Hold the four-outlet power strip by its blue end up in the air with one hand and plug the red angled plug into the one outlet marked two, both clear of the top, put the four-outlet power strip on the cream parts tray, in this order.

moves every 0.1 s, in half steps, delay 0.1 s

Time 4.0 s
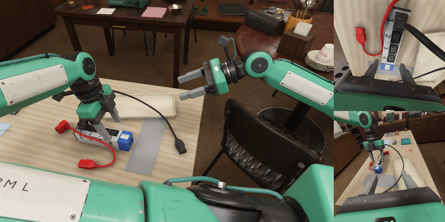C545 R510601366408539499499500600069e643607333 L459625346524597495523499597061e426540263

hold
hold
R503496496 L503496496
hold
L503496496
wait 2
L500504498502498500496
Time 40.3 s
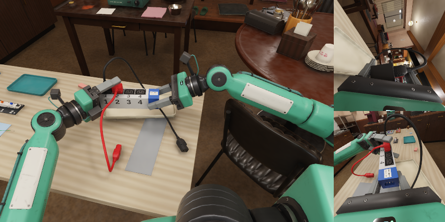C545 R487612365408540498498500600045e621609331 L461607373567501574528407476080e431627242

hold
hold
hold
hold
hold
hold
hold
hold
hold
hold
L505502497501500506500
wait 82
L503502496
hold
hold
hold
hold
hold
hold
hold
hold
hold
hold
hold
hold
hold
hold
hold
hold
hold
hold
hold
hold
hold
hold
hold
hold
hold
hold
hold
hold
hold
hold
hold
hold
hold
R500496498 L503502496501500506530
R500498498
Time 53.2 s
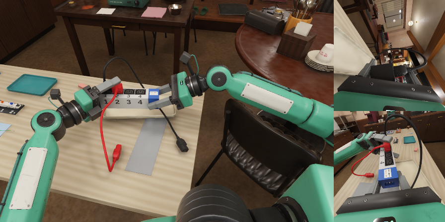C545 R487612365408540498498500600045e621609331 L461607373567501574528407476088e431627242

R500502498
R502502498 L501498496
R503500496 L492498488
L480496476
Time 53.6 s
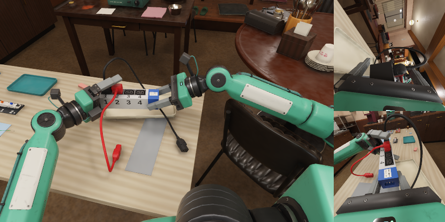C545 R487613365408540499498500600045e621610331 L460608372567503574530408476110e431626241

L464494456
L449492441
L442482433
L442470433
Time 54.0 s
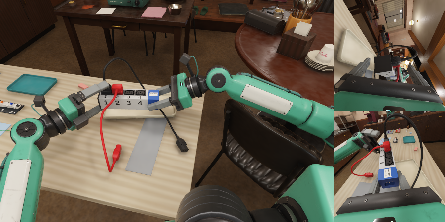C545 R487613365408540499498500600045e621610331 L450606361567503574531408476110e435628233

L447460438
L454454446
L466460458500502500500
L479472473
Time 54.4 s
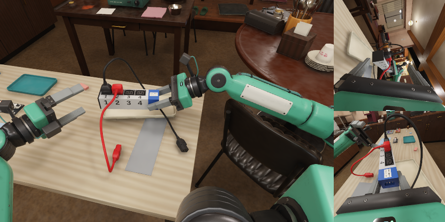C545 R487613365408540499498500600045e621610331 L440598349567503574530408476110e436625227

L491484486
hold
hold
hold
R503504515500504502500
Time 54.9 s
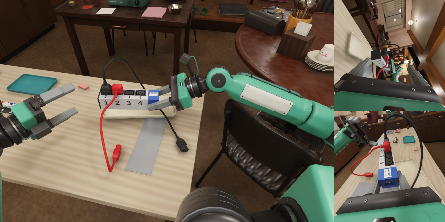C545 R487613365408540499498500600045e621610331 L438596348568503574530408476110e435625227

R505516534500508502500
R505528554498514502500
R507540567496516501500
R506554558498514502500
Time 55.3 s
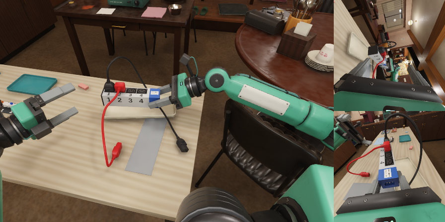C545 R487619374409541505506502600045e618611330 L438596348568503574530408476110e435625227

R506556542498510500500e482520488
R504546521500506500500e489506496
R502530509e496498499
R504514503e498498500
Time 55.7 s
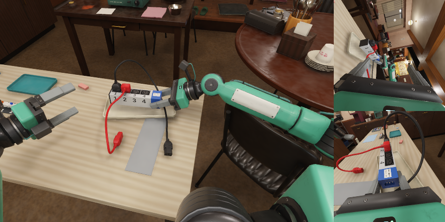C545 R488630383410542510512503599045e617613328 L438596348568503574530408476110e435625227

hold
hold
hold
hold
R502496498499500504500
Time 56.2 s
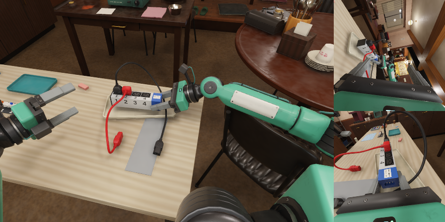C545 R488632383410542510512503599045e617613329 L438596348568503574530408476110e435625227

R500498498
R501502496
R501504496
R500506498e496500499
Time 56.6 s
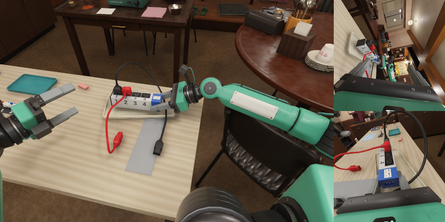C545 R488633383409541510512503599045e616614328 L438596348568503574530408476110e435625227

R500506498e496496501
R500508498502500502500e496496501
R500506498e494500499
R501506496e495506497
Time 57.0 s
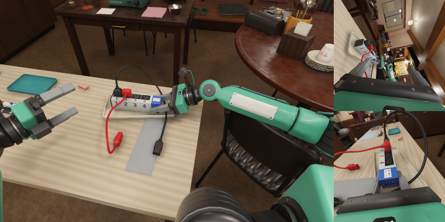C545 R488636383409541510512503599045e616613329 L438596348568503574530408476110e435625227

R503506496
R503496496
hold
hold
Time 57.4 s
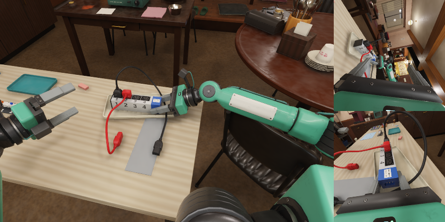C545 R488636383409541510512503599045e616613329 L438596348568503574530408476110e435625227

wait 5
R502498498
R502500498
R502502498
R502496498
hold
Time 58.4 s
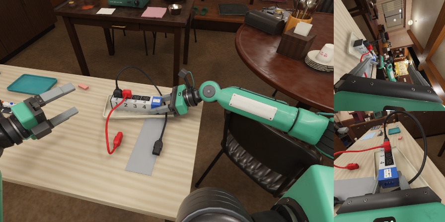C545 R488636383409541510512503599045e616613328 L438596348568503574530408476110e435625227

hold
hold
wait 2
R501498496500500500511
hold
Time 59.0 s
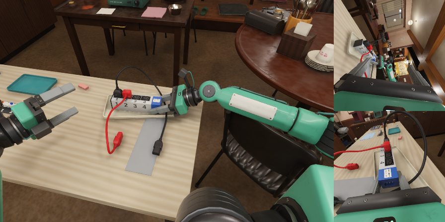C545 R488636383410542510512503599049e616613329 L438596348568503574530408476110e435625227

hold
hold
R504496499
R513492497
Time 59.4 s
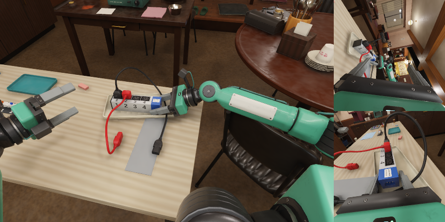C545 R488636383409541510512503599056e616613329 L438596348568503574530408476110e435625227

R524486495
R538474495
R552462496502500500509
R559444502
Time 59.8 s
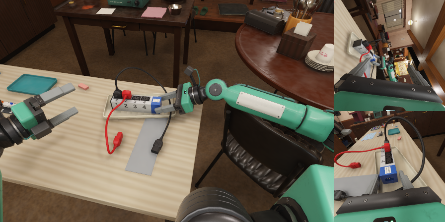C545 R495631383409541510513503599065e626611331 L438596348568503574530408476110e435625227

R560426508500500500508
R554416513e546454515
R550416514e538452514
R539432510e527464510
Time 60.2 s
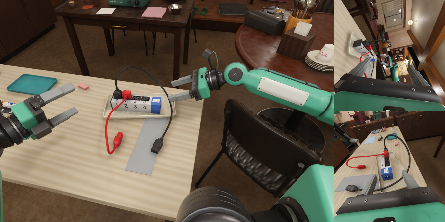C545 R507615386410541511513503599073e637602334 L438596348568503574530408476110e436625227

R527452506
R512476500
R504492499500500502503
hold
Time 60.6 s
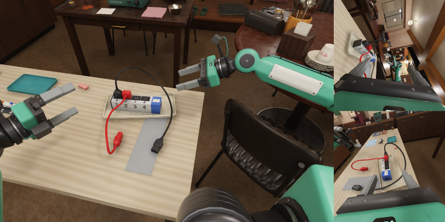C545 R511609387409541510513503599076e640599335 L438596348568503574530408476110e435625227

R500498498500500500500
R500496498
hold
hold
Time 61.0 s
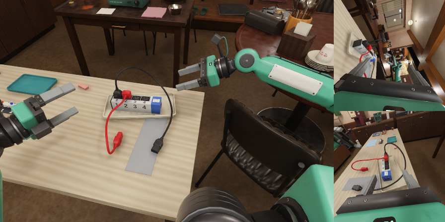C545 R510609387409541510513503599076e640599335 L438596348568503574530408476110e435625227

hold
L513502497496504507500
L526506495492508519492
L542512494486516530500
L553520492481520541486
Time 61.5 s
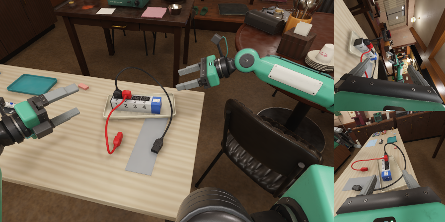C545 R510609387409541510513503599076e640599335 L442597348570512570538410478102e433619227

L559524492478524549500
L561522490477526551494
L561522490477526551500
L559522490478524549493e470440545
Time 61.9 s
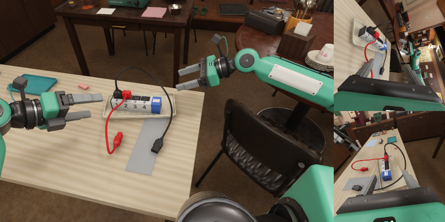C545 R510609387409541510513503599076e640599335 L454602346571548552563425483088e426604232

L557522489476524548500e472444558
L555520489476526550493
L553518490477526551500
L551518490477526551493
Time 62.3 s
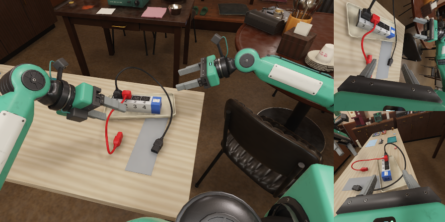C545 R510609387409541510513503599076e640599335 L467607345555579528584449480074e420592245

L551516488477526551500
L551514490477524551493
L549514492478524549500
L549514492478524549495
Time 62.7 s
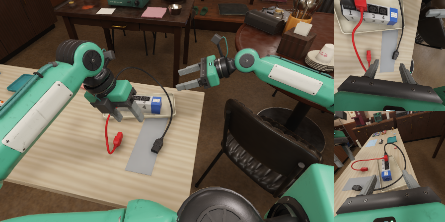C545 R510609387409541510513503599076e640599335 L477611343525597505593478470060e417582268

L547522491481522541500
L544534493485516532500
L540550494490510518500
L536560495496504509497
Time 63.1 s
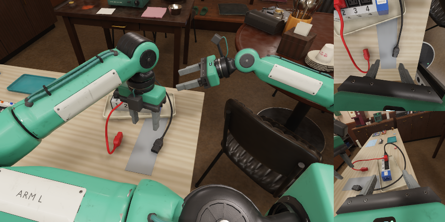C545 R510609387409541510513503599076e640599335 L487618342497599490591499458055e421579289

L526552495
L517536495500500500500
L509516498
L504504499
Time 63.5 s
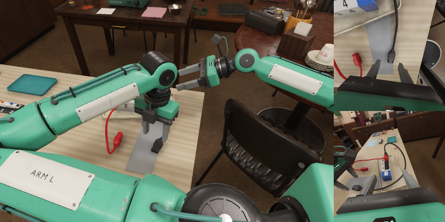C545 R510609387409541510513503599076e640599335 L492628342494599489590500457052e422579292

hold
hold
L502508498500500500497
L504520499500498500492
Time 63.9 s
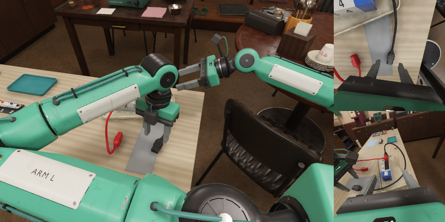C545 R510609387409541510513503599076e640599335 L492629342495599489590500457051e422579292

L506534499
L506540499500498498500
L504534499
L500522498
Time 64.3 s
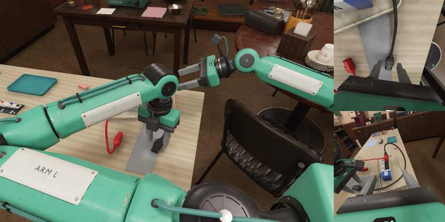C545 R510609387409541510513503599076e640599335 L493637342495599488591499458044e422580293

L500510498
hold
L502498498
L502498498502500500460
L502498498502500500460
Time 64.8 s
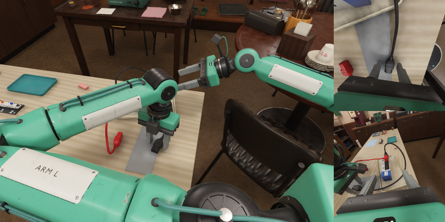C545 R510609387409541510513503599076e640599335 L493639342495599489591499458044e422580292

L500498498500500500464
hold
hold
hold
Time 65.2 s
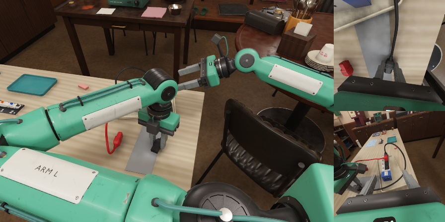C545 R510609387409541510513503599076e640599335 L493639342495599489591499458025e422580292

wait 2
L505492497500496500500
L509488498500492500500
L517488497500482502500
L525490497500470502500
L529492498500464500500
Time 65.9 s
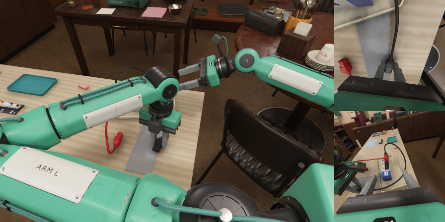C545 R510609387409541510513503599076e640599335 L495637342496599488595500468025e423580295

L531494498500464500500
L533496499500462500500
L535498499500462500500
Re496504499 L535500499500462500500e511494525
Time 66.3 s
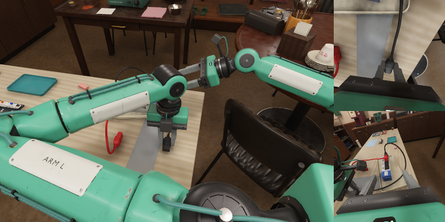C545 R510609387409541510513503599076e640599335 L502637342499599487600500496025e425580301

L533502501502462500500
L530502502502466500500
L527504499500472498500
L516504499500482498500
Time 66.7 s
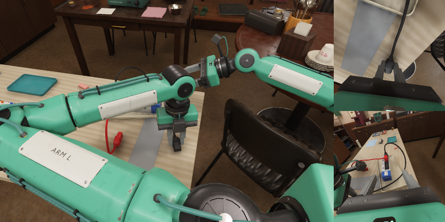C545 R510609387409541510513503599076e639599335 L509638343502599488598501522025e427580305

L509504498500490500500
hold
L502500498
hold
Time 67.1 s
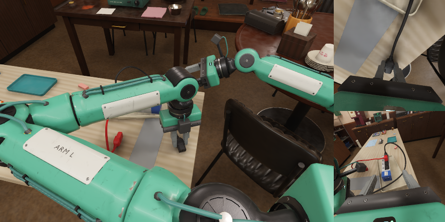C545 R510609387409541510513503599076e639599335 L510639343503599488596500528025e427580306

hold
L500498498500500500521
hold
hold
hold
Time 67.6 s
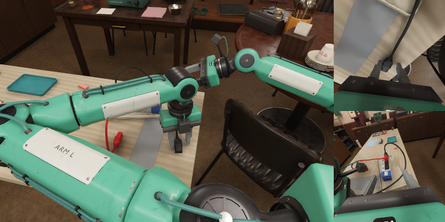C545 R510609387409541510513503599076e639599335 L510639343503599488596500528046e427580306

L500496498
L500488498
L500476498500500500505
L501456496
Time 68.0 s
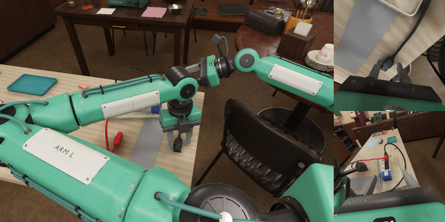C545 R510609387409541510513503599076e639599335 L510637343503599488596500528046e427580306

L497436495502500500515
L493422494
L489418496500500500505
L491432496
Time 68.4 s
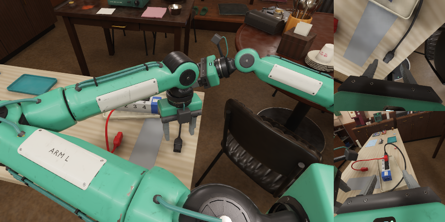C545 R510609387409541510513503599076e640599335 L509623342504599489596500528070e426577304

L495454495
L496476497
L500490498500500502500
hold
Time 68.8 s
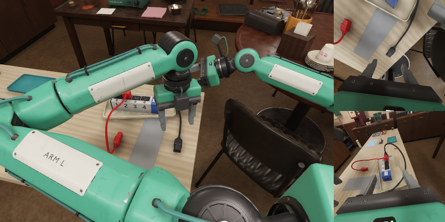C545 R510609387409541510513503599076e639599335 L507615342504599488596500529070e426576304

hold
hold
hold
L500498498
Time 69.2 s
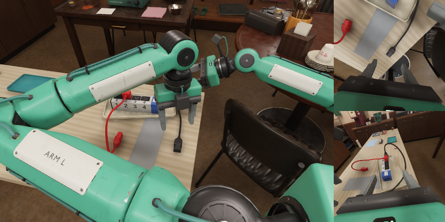C545 R510609387409541510513503599076e639599335 L508615342503599488596500528070e426576305

hold
hold
hold
hold
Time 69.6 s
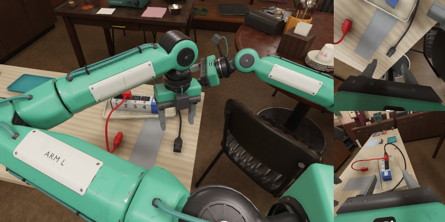C545 R510609387409541510513503599076e639599335 L507615342503599488596500528070e426576305

hold
hold
hold
hold
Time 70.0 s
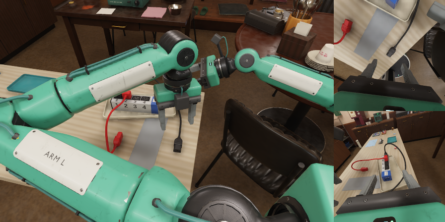C545 R510609387409541510513503599076e639599335 L507615342503599488596500528070e426576305

done
